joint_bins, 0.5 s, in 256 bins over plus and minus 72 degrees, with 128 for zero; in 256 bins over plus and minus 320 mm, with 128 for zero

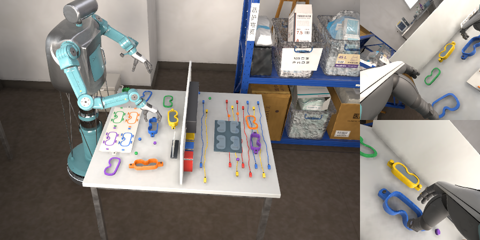R joints 30 31 -32 89 27 -62 21, 541 -244 72, -1 0 -100, 99 14 -1, 56, tips 15 12 124, 21 83 126, 4 83 125. L joints 49 25 -58 131 21 -112 68, 401 85 233, 0 0 -100, -100 0 0, 96, tips 15 12 123, 21 -106 124, 4 -106 125. Torso joints 388. Base. Camera 1008 -2071 1483, -12 79 -60, 99 16 1

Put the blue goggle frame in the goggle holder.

130 123 126 119 126 134 126 144 128 128 128 128 127 128 128 127 128 128 128 128 128 128 128 128 255 128 128 128 128 128 128 128 128 128 128 128 128 128
